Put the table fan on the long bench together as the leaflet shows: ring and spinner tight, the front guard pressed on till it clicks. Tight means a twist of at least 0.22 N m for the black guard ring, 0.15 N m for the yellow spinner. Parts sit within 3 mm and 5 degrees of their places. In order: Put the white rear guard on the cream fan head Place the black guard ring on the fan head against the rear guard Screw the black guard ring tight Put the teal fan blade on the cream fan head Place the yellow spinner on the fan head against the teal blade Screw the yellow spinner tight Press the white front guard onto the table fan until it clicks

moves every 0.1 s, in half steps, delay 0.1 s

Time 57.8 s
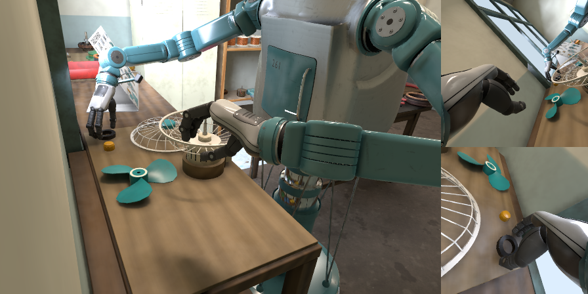C527 R414600465500600501479501402065t515506624i521587626m504587625e469545536 L493556365441572537561570462028t515475625i521432625m504431625e605542343

R500512500
hold
R500508500500500500500
Ri501501500m501501501
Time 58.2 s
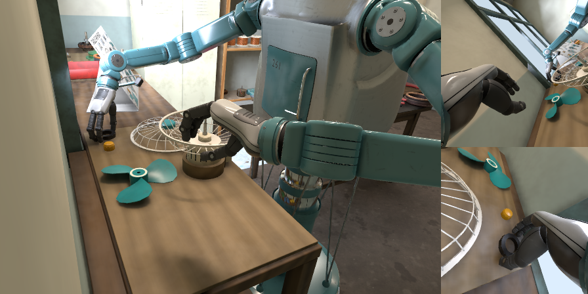C527 R414602465500600500479500402065t515506624i521587626m504586625e469546536 L493556366441572537561570462028t515475625i521432625m504431625e605542343

hold
Rm500502501
hold
Rt500504500i500498499m500498500
R500504502t500510500i500492500m500492500
R500502502t500513500i500488500m500488500
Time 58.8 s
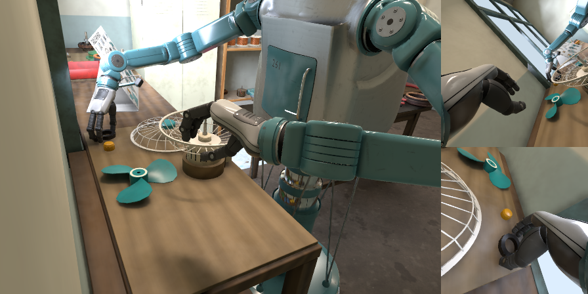C527 R414602464499600499479499402064t515507624i522587625m504586625e469546536 L493556366441572537561570462028t515475625i521432625m504431625e605542343

R500500502t500512500i500487500m500488500
Rt500502500i500495500m500488500
Rt500505500i499498500m500500499
Rt501513499i499496499m500500499
